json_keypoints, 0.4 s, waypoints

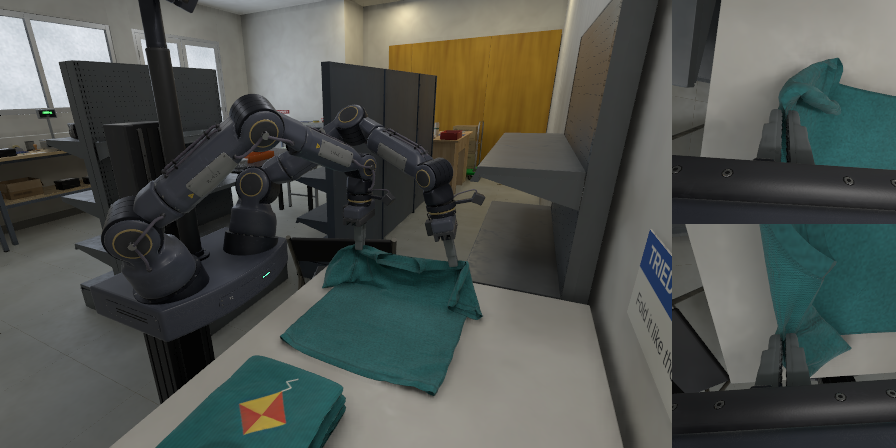R 386 227 907, 0 0 -100, 0 -100 0, 4. L 641 227 907, 27 0 -96, 12 -99 3, 5. Base. Camera 770 -631 1302, -44 83 -33, 89 46 -3
{"right": {"points": [386.4, 227.8, 1027.1, 386.5, 239.3, 907.1, 386.5, 215.6, 907.1]}, "left": {"points": [608.5, 226.5, 1022.2, 642.6, 214.5, 907.1, 639.7, 238.9, 906.4]}, "base": [0.0, 0.0, 0.000]}

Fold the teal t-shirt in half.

{"right": {"points": [387.2, 254.4, 992.9, 387.0, 267.3, 873.0, 387.2, 242.2, 872.9]}, "left": {"points": [601.3, 254.4, 986.4, 641.9, 244.8, 873.5, 639.2, 264.6, 872.6]}, "base": [0.7, 0.7, 0.001]}
